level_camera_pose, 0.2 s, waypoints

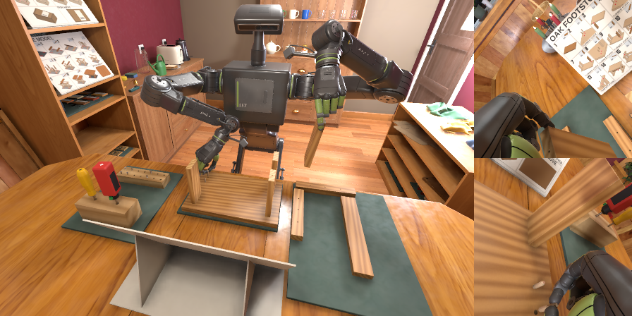R -127 570 746, -20 98 4, -67 -10 -73, 0, tips 18 37 107, 19 53 107, 7 45 65, -10 42 58, -22 41 53. L 231 267 590, 13 99 -3, 24 -1 97, 37, tips 14 -10 125, 15 -82 125, 6 -44 67, -10 -41 59, -22 -41 53. Base. Camera 1397, 0 56 83, 100 0 0
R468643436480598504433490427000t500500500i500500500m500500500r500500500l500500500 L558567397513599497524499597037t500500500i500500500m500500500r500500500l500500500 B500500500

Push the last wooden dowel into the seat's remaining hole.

R468642436480598504433490427000t501504499i500496498 L558567397513599497524499597022t500494500i500506500
